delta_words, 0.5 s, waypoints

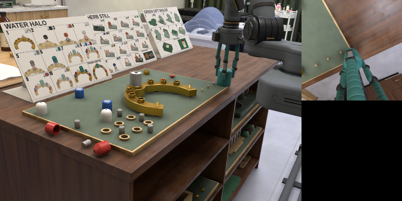R 333 366 1331, 0 100 -1, 30 1 95, 58. Base. Camera 426, 1 35 94, 100 -4 0

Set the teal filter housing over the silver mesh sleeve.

R left 1 up 14 near 1 tipaway 0 close 5 B500500500
